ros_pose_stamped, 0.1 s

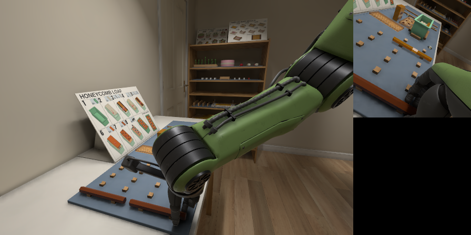R 300 -470 28, 10 -8 -99, -77 -63 -2, 21, tips 15 29 125, 24 65 126, 6 65 125, -10 40 66. Base. Camera 470 -207 330, -52 -82 -25, -85 53 -1
pose: {position: {x: 0.3003, y: -0.4702, z: 0.0278}, orientation: {x: 0.902, y: -0.428, z: 0.060, w: 0.015}}
gripper: {position: 0.0209}
thumb: {thumb_x: 0.0148, thumb_y: 0.0288, thumb_z: 0.1247}
index: {index_x: 0.0238, index_y: 0.0647, index_z: 0.1255}
middle: {middle_x: 0.0060, middle_y: 0.0647, middle_z: 0.1255}
ring: {ring_x: -0.0101, ring_y: 0.0399, ring_z: 0.0660}
base: {forward: 0.0000, left: 0.0000, turn_left: 0.000}

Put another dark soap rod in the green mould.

pose: {position: {x: 0.3001, y: -0.4707, z: 0.0278}, orientation: {x: 0.902, y: -0.428, z: 0.060, w: 0.015}}
gripper: {position: 0.0190}
thumb: {thumb_x: 0.0149, thumb_y: 0.0312, thumb_z: 0.1247}
index: {index_x: 0.0238, index_y: 0.0622, index_z: 0.1255}
middle: {middle_x: 0.0060, middle_y: 0.0627, middle_z: 0.1254}
ring: {ring_x: -0.0101, ring_y: 0.0399, ring_z: 0.0661}
base: {forward: 0.0001, left: 0.0000, turn_left: 0.000}
